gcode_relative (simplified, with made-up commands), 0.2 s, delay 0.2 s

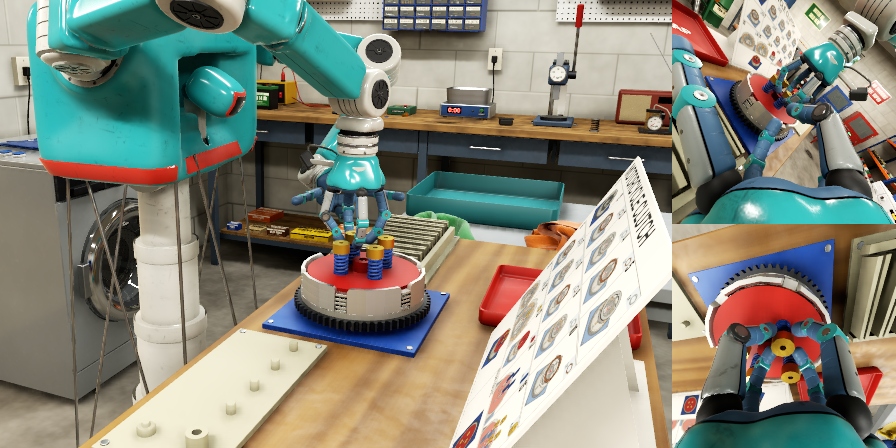R 432 -183 958, -1 -1 -100, 88 48 -1, 30, tips 0 -20 124, 21 0 123, 0 23 123, -21 0 123. L 389 -44 978, 52 -85 1, 1 2 100, 12, tips 0 13 123, 96 0 109, 0 -13 123, -93 0 111. Base. Camera 657 -1074 1242, -26 92 -28, 96 28 2

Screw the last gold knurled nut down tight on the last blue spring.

T1 G91 G1 X0.5 Y-0.7 Z0.6 A0.1 B-0.5 C-16.6 S25.6
T1 M100 (thumb) 0.0 -2.7 -0.6
T1 M100 (index) -3.6 0.0 0.0
T1 M100 (ring) -3.6 0.0 -0.8
